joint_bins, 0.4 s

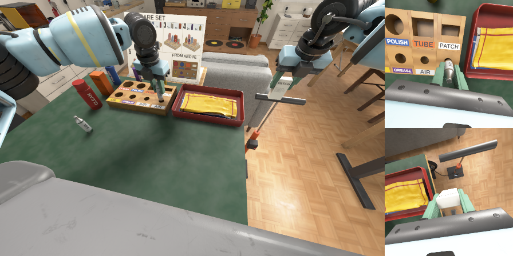R joints 135 32 -98 78 -87 84 -133, 643 -203 158, 26 -1 -97, -1 -100 1, 43. L joints 128 39 -96 82 94 -86 35, 609 244 95, 10 -1 -99, -15 -99 0, 21. Torso joints 381. Base. Head 12 52. Camera 197 16 416, 60 13 -79, 21 -98 0

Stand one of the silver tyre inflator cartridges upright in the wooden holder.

128 128 128 128 128 128 128 94 126 128 128 128 127 129 128 43 128 128 128 128 128 128
